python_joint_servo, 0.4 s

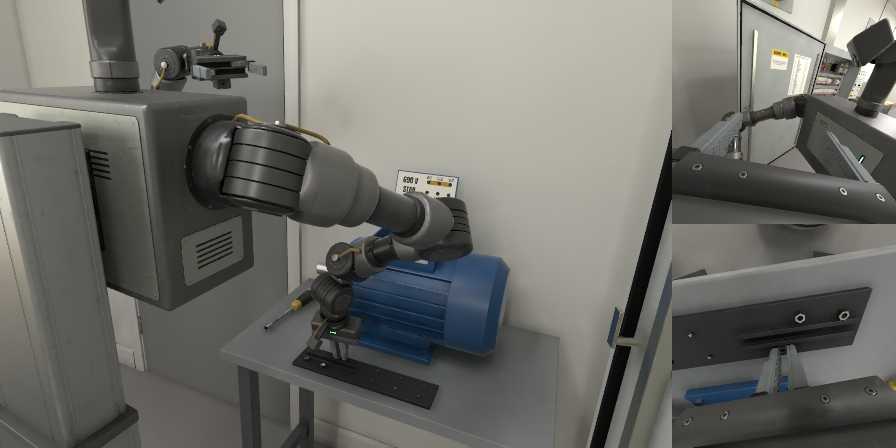R joints 67 26 -116 104 -47 -45 148, 445 -164 27, 32 6 -95, -17 98 0, 10. L joints 72 29 -24 116 -58 44 -89, 370 61 673, -46 -89 -7, -88 46 -6, 110. Torso joints 778. Base. Camera -394 -632 701, 81 47 -33, 51 -86 2
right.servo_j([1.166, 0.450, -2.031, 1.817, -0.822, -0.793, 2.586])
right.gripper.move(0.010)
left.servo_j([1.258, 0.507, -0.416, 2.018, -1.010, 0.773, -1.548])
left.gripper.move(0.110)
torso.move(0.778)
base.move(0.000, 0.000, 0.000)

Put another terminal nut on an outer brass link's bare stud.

right.servo_j([1.320, 0.466, -2.013, 2.006, -1.026, -0.744, 2.687])
right.gripper.move(0.007)
left.servo_j([1.259, 0.507, -0.415, 2.019, -1.010, 0.773, -1.547])
